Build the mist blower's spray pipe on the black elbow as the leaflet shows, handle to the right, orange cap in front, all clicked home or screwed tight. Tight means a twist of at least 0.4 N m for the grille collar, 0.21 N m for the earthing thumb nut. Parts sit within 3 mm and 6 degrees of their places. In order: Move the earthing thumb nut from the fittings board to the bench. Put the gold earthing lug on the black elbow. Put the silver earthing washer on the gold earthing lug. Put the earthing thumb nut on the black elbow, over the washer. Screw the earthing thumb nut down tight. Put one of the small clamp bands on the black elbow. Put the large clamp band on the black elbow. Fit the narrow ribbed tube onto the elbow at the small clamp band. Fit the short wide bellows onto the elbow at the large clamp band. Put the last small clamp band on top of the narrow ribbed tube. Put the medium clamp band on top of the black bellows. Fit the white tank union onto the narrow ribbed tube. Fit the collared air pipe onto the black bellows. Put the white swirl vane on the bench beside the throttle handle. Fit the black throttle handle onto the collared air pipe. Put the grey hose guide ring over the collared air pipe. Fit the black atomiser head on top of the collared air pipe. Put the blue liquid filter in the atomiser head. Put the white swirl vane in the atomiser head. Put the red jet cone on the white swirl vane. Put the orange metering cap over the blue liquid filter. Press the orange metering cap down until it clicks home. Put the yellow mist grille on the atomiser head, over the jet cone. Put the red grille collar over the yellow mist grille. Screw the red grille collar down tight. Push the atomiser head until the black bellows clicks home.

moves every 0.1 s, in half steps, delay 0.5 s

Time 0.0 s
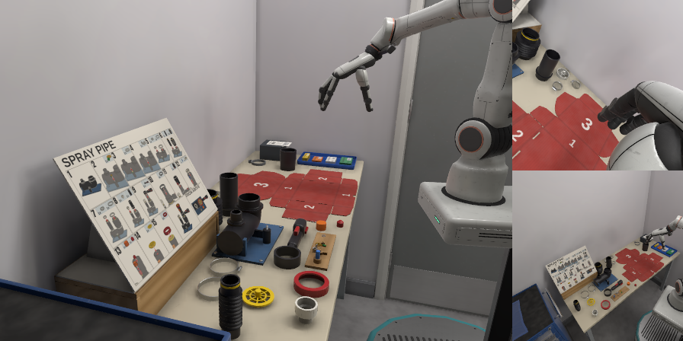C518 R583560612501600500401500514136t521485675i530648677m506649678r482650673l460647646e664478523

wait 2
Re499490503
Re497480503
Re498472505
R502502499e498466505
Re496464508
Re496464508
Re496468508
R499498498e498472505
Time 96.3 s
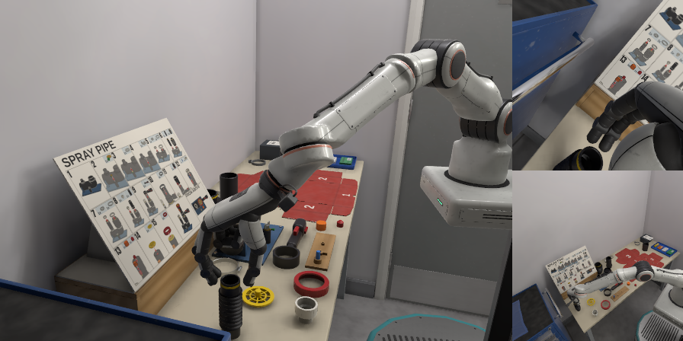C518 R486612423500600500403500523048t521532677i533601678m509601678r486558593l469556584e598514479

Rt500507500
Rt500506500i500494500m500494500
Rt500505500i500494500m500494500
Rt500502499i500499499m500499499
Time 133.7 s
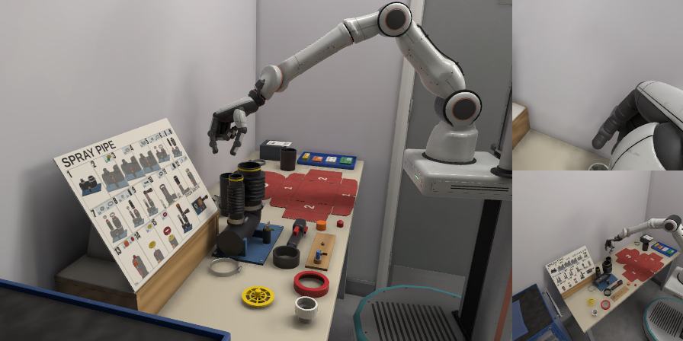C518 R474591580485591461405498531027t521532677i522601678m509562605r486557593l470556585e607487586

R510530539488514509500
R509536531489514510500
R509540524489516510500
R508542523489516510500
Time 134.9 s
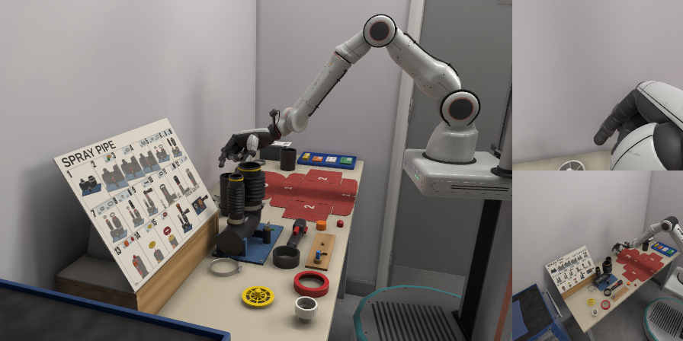C518 R478615602450570448423492564035t521528677i521606678m509562605r486557593l470556585e600497598

R502500499
hold
hold
R488508490503498501500
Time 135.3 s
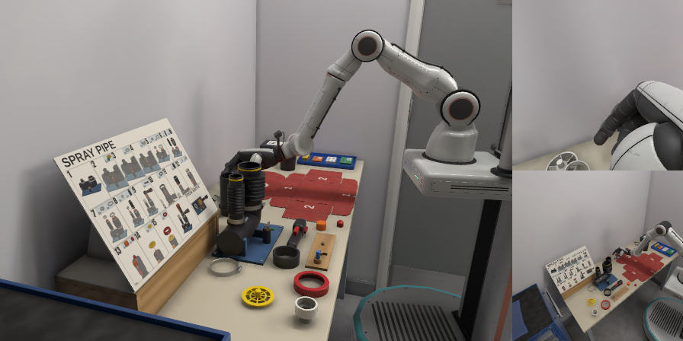C518 R478629602439561450431491572035t521528677i521606678m509562605r486557593l470556585e592508599

R476520481503496503500
R473526478504496505500
R474524482504498505500
R479522484
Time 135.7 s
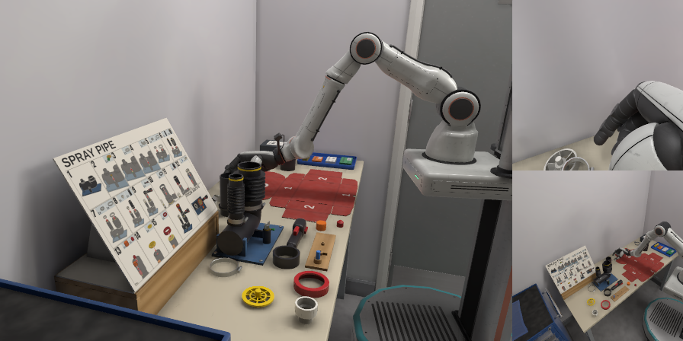C518 R478630602439561450431491572035t521528677i521606678m509562605r486557593l470556585e592509599

R486520486
R490518489500500500500
R491516493
R496508495
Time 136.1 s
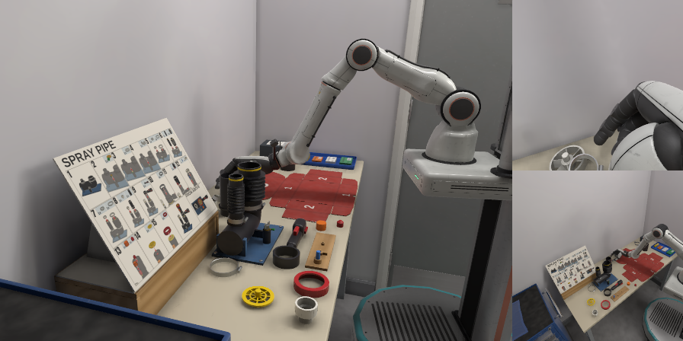C518 R473635598439561450430487570035t521528677i521606678m509562605r486557593l470556585e589514597

hold
hold
hold
Rt500504500i500496500
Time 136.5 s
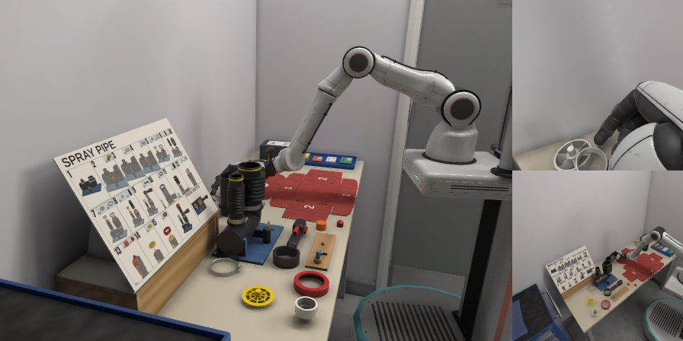C518 R469640595439561449429487570035t521528677i521606678m509562605r486557593l470556585e585520595

Rt500507500i500493500
Ri500493500
Rt500505500i500493500
Rt500504500i500493500
Rt500501499i500497499
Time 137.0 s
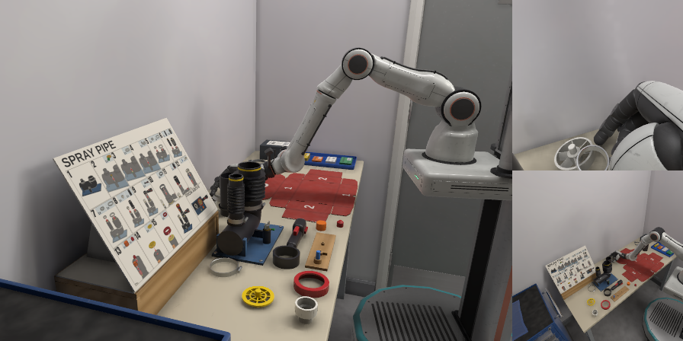C518 R468640595439561450429487570034t522528677i521605678m509562605r486557593l470556585e585521595

Rt500505499i501494498m499500498r500500499l500500498
Rt500509498i501491497m500499495r500500496l501500496
Rr500500496
Rm500500495r500500496l501501496
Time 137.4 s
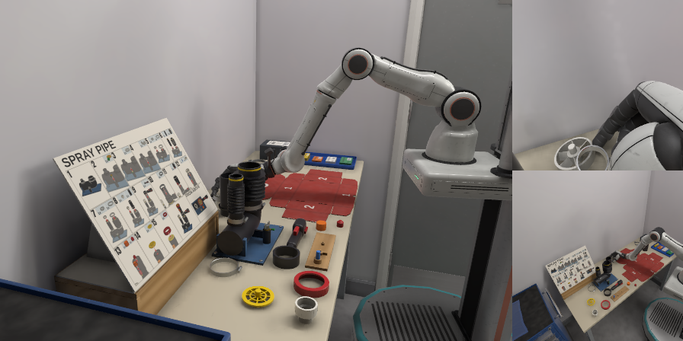C518 R468640595439561450429487570024t522534677i521598679m509561605r486557593l470556585e585521595

Rt501509498i501492499m500500495r500500496l501501496
Rr500501496
Rm500500496r500501496l500501497
R501496502m500500496r500501496l500501497
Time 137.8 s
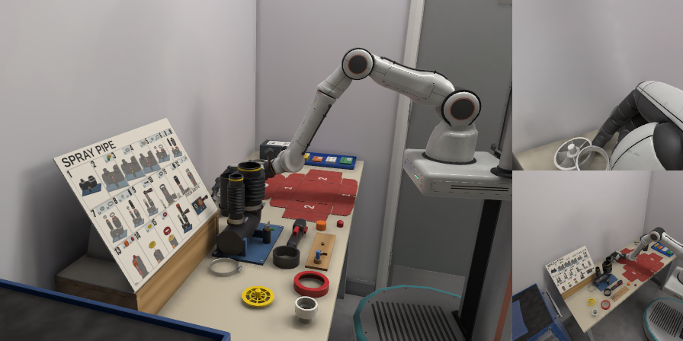C518 R469640595439561450429487570023t521534677i522596678m509561601r486557590l470556582e585521595

R501490504500496500500
R501486508499492498500i501491498m500501496r500501496l500501497
R500488513496486495500
R500494517495482493500
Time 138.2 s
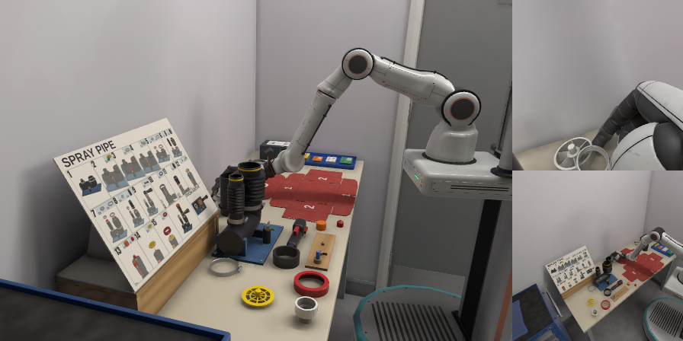C518 R469640595439561450429487570022t521535676i522597678m509561596r486557586l470557578e585521595

R501498519495482493500m500502498r499502499l500501499
R502498518494480494500
R502498518494480494500
R501498519496482495500
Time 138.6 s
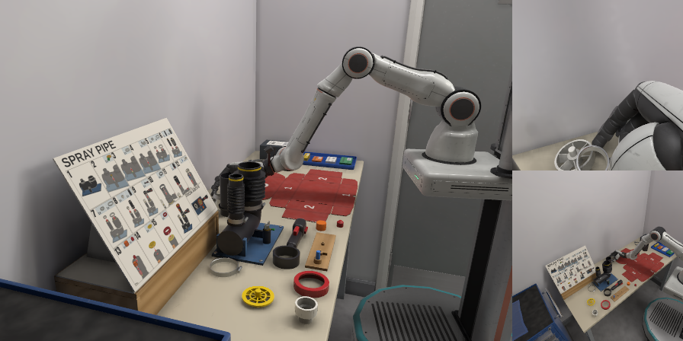C518 R468639596442562447427488567023t521535676i521597678m509562591r486558581l469558574e585520596

R500498517496482495500
R501498515496484495500
R502496512499490496500
hold
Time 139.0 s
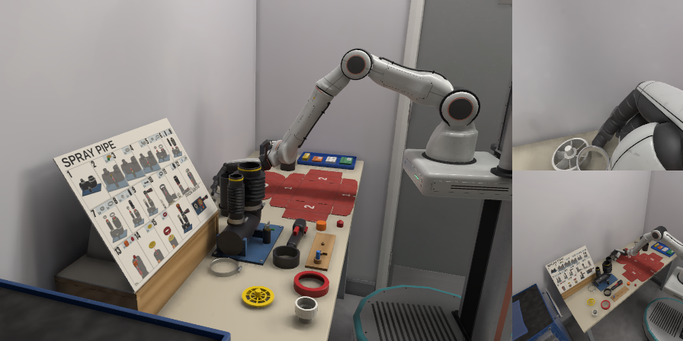C518 R469639599455562436416496554024t521535676i521596678m509564589r486560580l469560573e587522605

hold
hold
R502502499
R502506499t501506499i500493498r500501499
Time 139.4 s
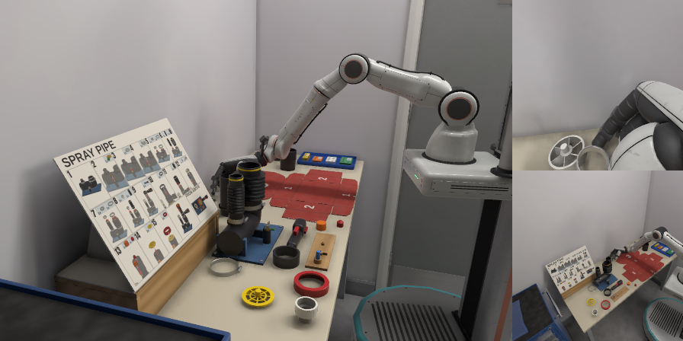C518 R469639602464562430411500545024t521535676i521596678m509564589r486560580l469560573e587526609

R502508499m500500501r500501500
R500508500t501505499i501494499
R502508499m500500502r500500501l501499501
R502510499i501495499m500499502r500500502l501499502
Rm500499502
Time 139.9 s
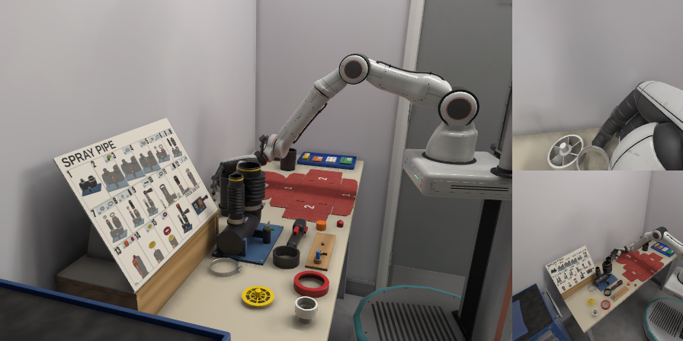C518 R470639602465562430411500545024t521535676i521596678m509564589r486560580l469560573e587526609

Rm500499502l500500502
Rr499500501l500500502
hold
Rm500500501l500500502
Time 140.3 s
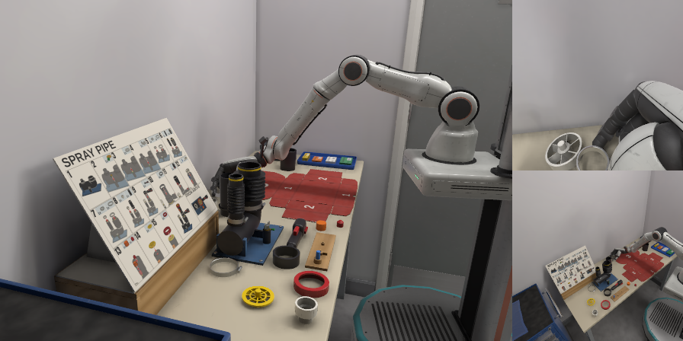C518 R469640602465562430411499545024t522534676i521597678m509564590r486560580l469559572e587527609

R503504497501498497500r500500501
R502500495507498495500
R501498497509498495500
R501498497507498495500
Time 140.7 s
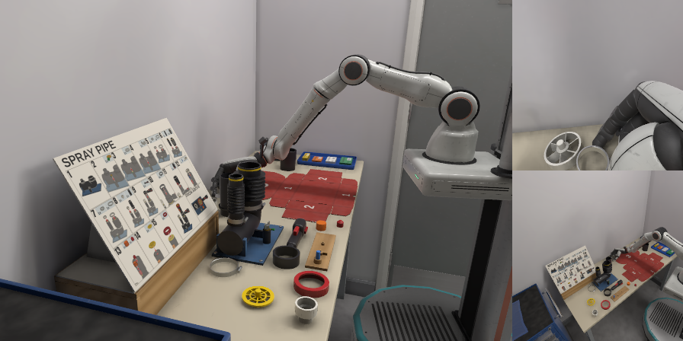C518 R469641602464564432411499546024t522534676i521597678m509563592r486560582l470558573e587527609

R502500499504498499500
R502502499
R502502499500500500500
hold
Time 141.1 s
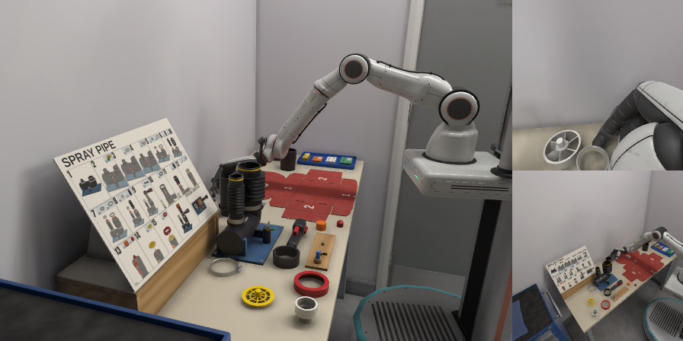C518 R469641602466567434411500545024t522534676i521597678m509562593r486560583l470558575e587525608

hold
Rt500502500i500498500
Rt500499500i500499500
Ri500501500
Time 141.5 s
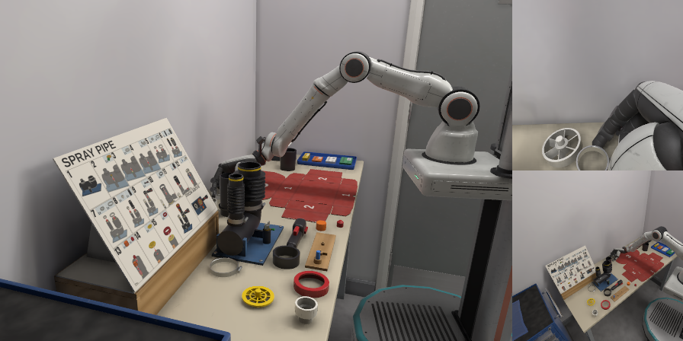C518 R469641602468570436411500545024t522534676i521596678m509562593r486560583l469558575e587524607

Rt500499500i500502500
Rt500498500i500503500
Rt500497500i500504500
Rt499494500i500509500m500499505r500499503l500499502
Rt498494500i499510501m500499508l500500504
Rt498495500i499509501m500500508l500499505
Rt498496500i499506500m500500506r500500503l500500504
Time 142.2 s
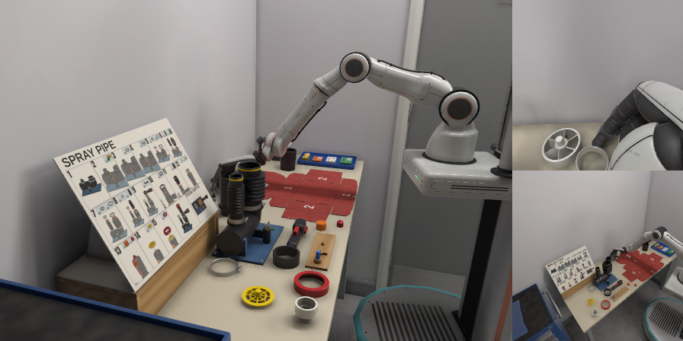C518 R469642602468570436411500545026t523532676i522597678m509563593r486560583l469558575e587524607

Rt498497500i499505500m499500504
Rr500500503l500500502
Rt499504500i500498500r500498505l501498504
R503504497498500501500t500517498i501484498m500500498r500498502l501499501
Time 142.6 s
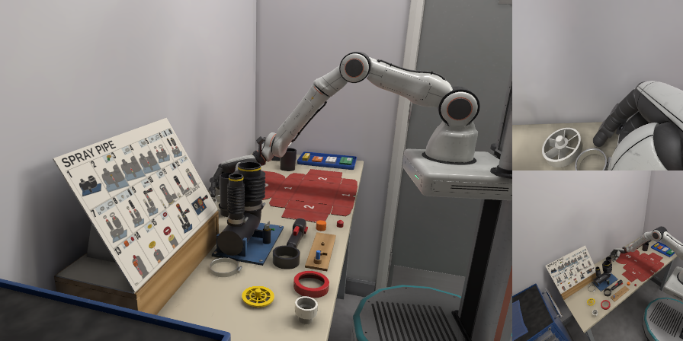C518 R469642602468570436411500545033t523528676i522603678m509561598r486559586l469557577e587524607

R501504497496500501500t501531494i503471494m501500495r500500497l501500497
Rt502533491i504468491r500500496l501501496
Rt501522495i502479495m500500495r500500496l501501496
Rt500515497i501485497m500500496r500501496l501501497
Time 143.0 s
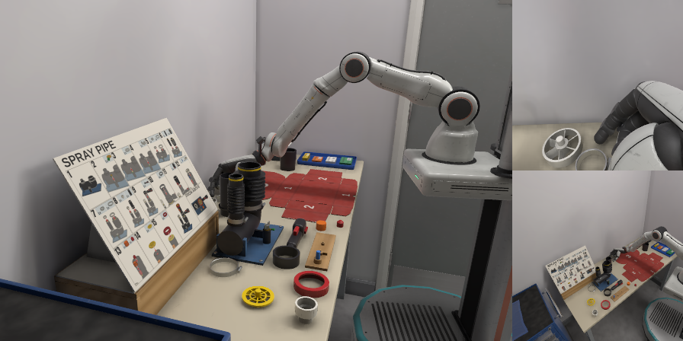C518 R469641602468570436411500545037t522526676i522607678m509561604r486559589l469557581e587524607

Rt500507499i500493499m500500496r500501496l501501497
R503502497502500499500t500504499i500496499m500500499r500500499l500500499
R501496497508500497500t500501500i501499500m500500503r500499502l500499502
R499494498507500495500t500500499i501500500m500500503
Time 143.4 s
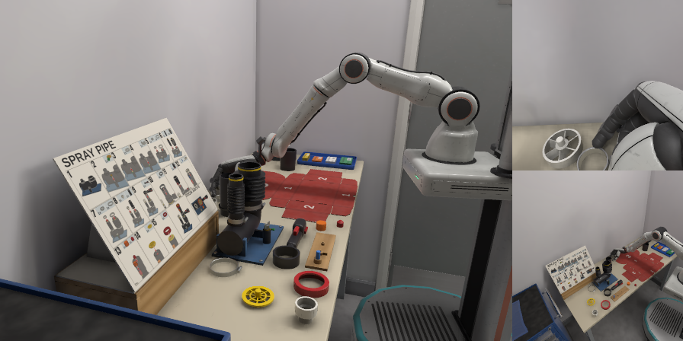C518 R469642602468569435411500545020t523537675i523597677m509562600r486558588l470557580e587525607

Rt500499500i501501500r500500502
R500498500502500499500t500498500i500501500
Rt500498500i500502500
R502500499t500496500i500503500
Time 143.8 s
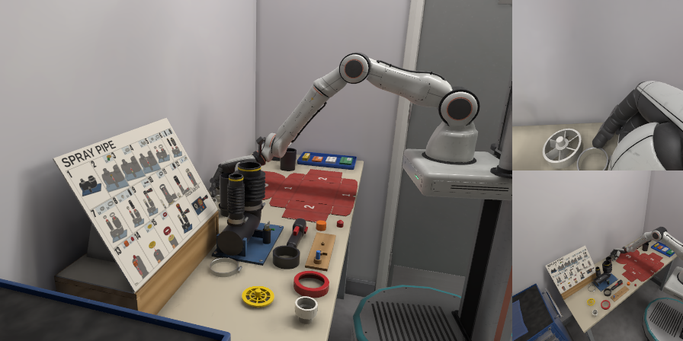C518 R469642602468570436410500545022t523536676i522598677m509561596r486558585l470557577e587524607

R502504499t500496500i500503500m500500501r500500501l500500501
R502504499t499495500i499503500m500500503r500500503l500500502
Rt499495500
Ri499504501
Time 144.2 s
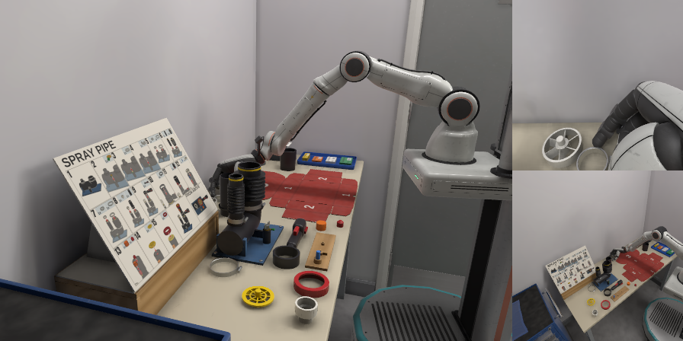C518 R469641602469572438410500544025t523534676i523600677m509562598r486558587l470557579e587524606

Rt498496501
Ri499505500
R503504501500500500500t498503501i498498501m500500504r499500504l501499503
R502502499498500501500i499497501
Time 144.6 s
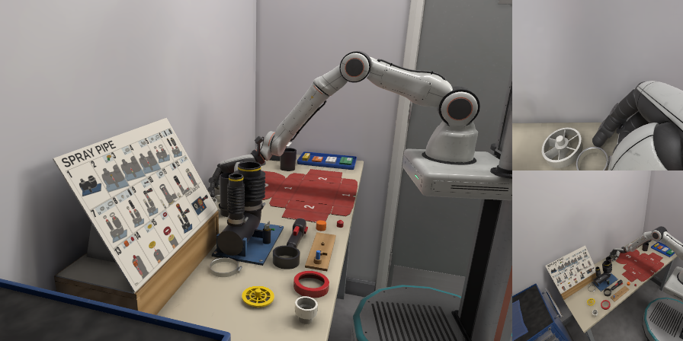C518 R469642602469572438410500545028t523531675i523601677m509561600r486557589l469557580e587524606

R502502499t498505500
R502504499498500501500t499505500i500493500
hold
Rt499504500i500493499
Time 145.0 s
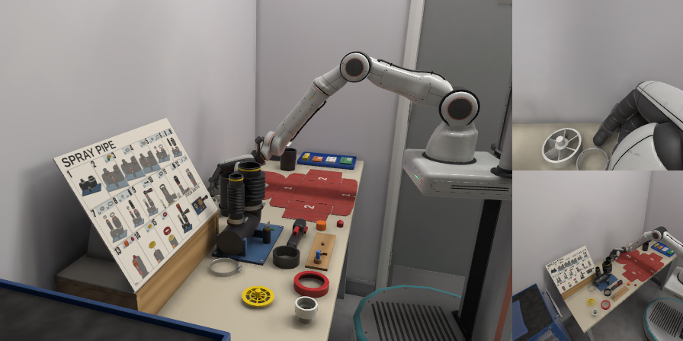C518 R469642602469572438410500545033t523528676i522604677m509561602r486558590l469557581e587524606

Rt499505500i500492499
R504502499t499502499i500496499
Rt499507498i500492498m500500498r500500498l500500498
Rt500511497i501488497m500499495r500500496l501500496
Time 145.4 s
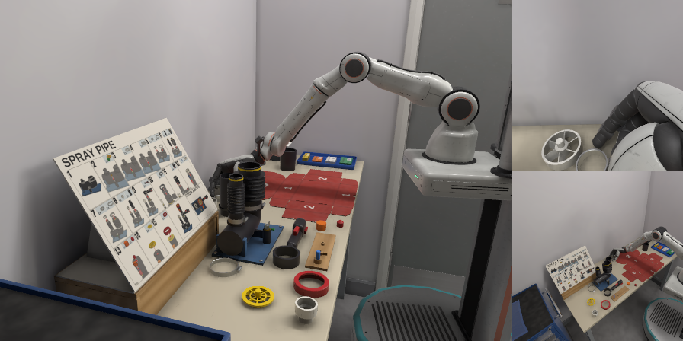C518 R468641602468571437411500545026t522533677i522599679m509561605r486557594l470556584e587525606

Rt500513498i501487497r500500496
R504496499m500500495r500500496l501501496
R504486499t500512498m500500495r500500496l501501496
R502476499t500510498i501489498r500501496
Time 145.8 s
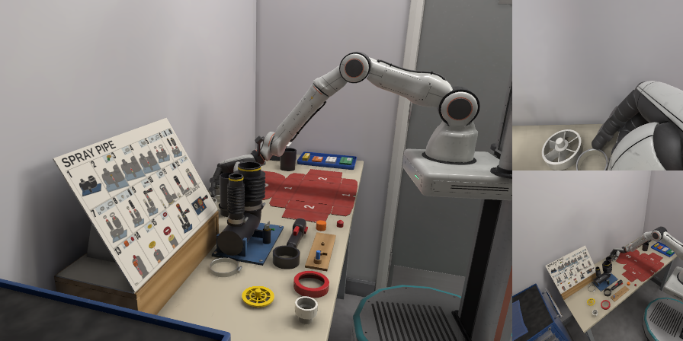C518 R468641602468571437410500545024t522533677i522596678m509561605r486557594l470556584e587525607

R500466500t501507499i501493499m500500496r500501496l500501497
R502472499t501505499i501495499m500500496r500501496l500501497
Rm500501497
Rm500502498r499502498l500501499
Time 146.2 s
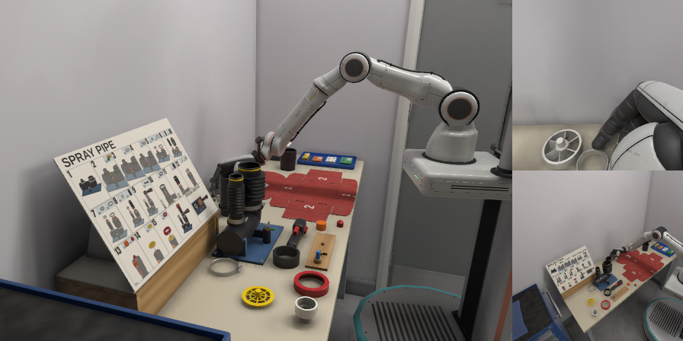C518 R469641602468571437410500545022t522534677i521595678m509561599r486557588l470556579e587524606

R502498499t500506499
hold
R505496502494506496500
R512494504483514487500
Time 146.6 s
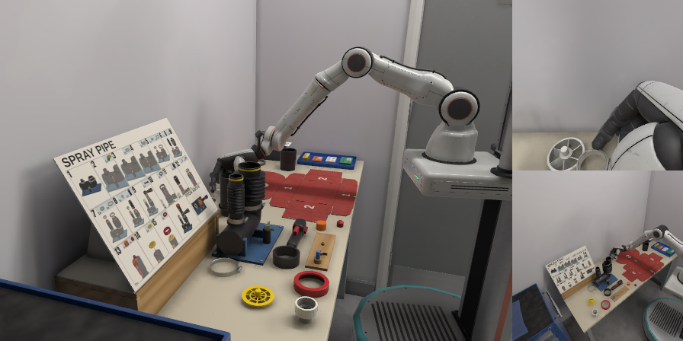C518 R468636602468571437411500545023t522534677i521595678m510561593r486558583l470558575e588520606

R517492506476522481500t501507499i501494499
R520490508473528478500t501508498i501492498r500501499l501500499
R523490504468530476500t501509498i501491498m500501499r500501498
R525492504468532476500t501510498i501490498m500501498r500501498l500500498
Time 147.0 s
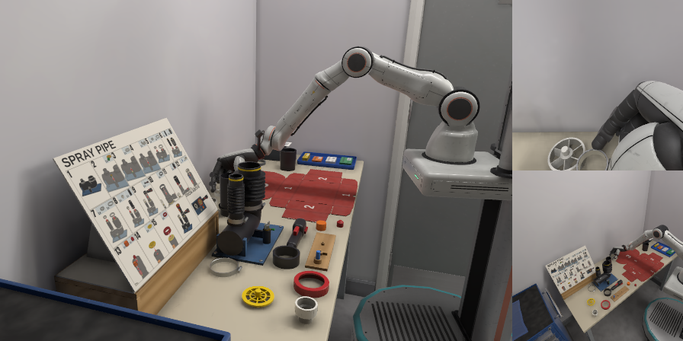C518 R469636602468570436411502546024t521534677i521595678m510563592r485559582l469559575e588520606

R527492503465536474500t501512498i501489498r500501498
R528490500465538474500t501513497i501488497
R530492500463540475500i502488497m500500499
R531492497463542475500l501501500
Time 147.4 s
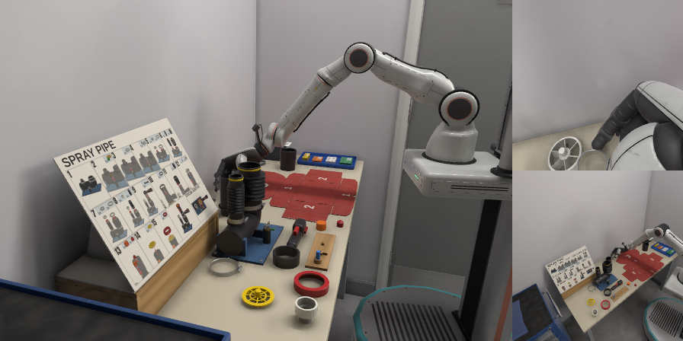C518 R472634603466562430422523558024t521534676i522595678m510563592r485560582l469559574e590516606

R532494495461544474500t501512498
R531492491459546476500
R532496488458548477500
R533496486458546477500
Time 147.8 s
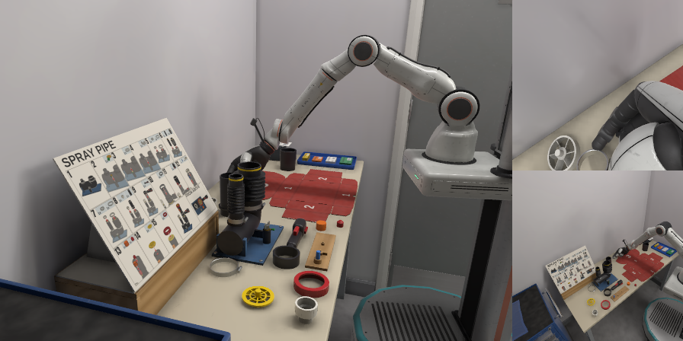C518 R477632603456550425447552567024t521534676i521595678m510564590r486561580l469559572e592511605

R532496484458544477500
R532498482456546480500
R529498479455546480500
R528500477455546480500
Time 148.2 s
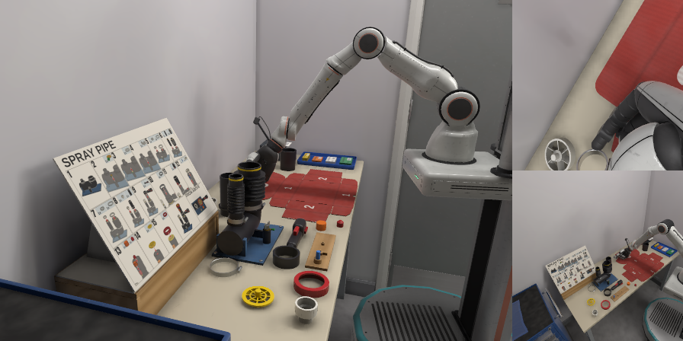C518 R483630602437537431482579559024t521534676i522594678m510564589r486561580l469560572e595505603

R528500477453544481500
R528502473451544482500
R526500471451544482500
R523502470451542484500t502513497
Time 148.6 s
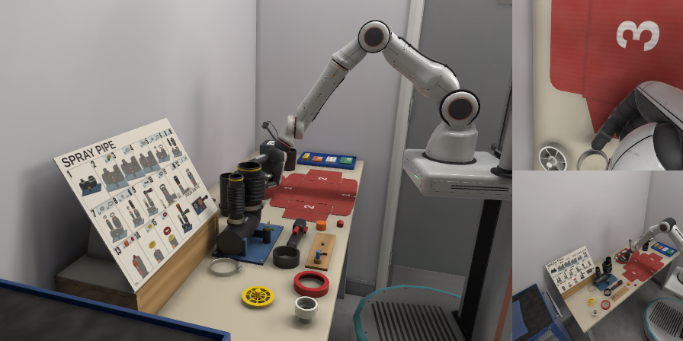C518 R488629600420528447512594531024t521534676i522594678m510564589r486561580l469560572e598500600

R523504470450542484500
R521504471448540487500
R521502469451538488500
R519504470451536488500
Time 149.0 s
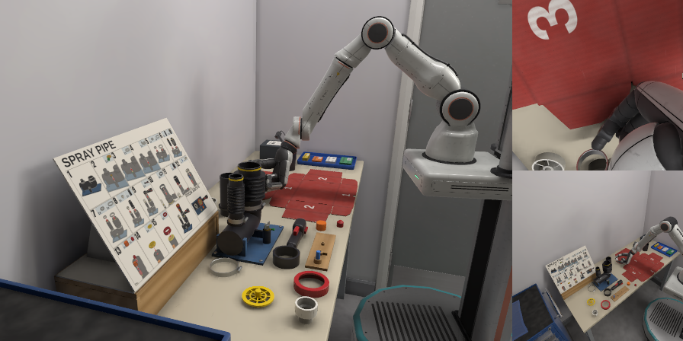C518 R493629596408525468530595488024t521534676i522594678m510564589r486561580l469560572e600497598

R516504469452536490500
R516508469452534492500
R517508470457532494500
R516508473460530495500
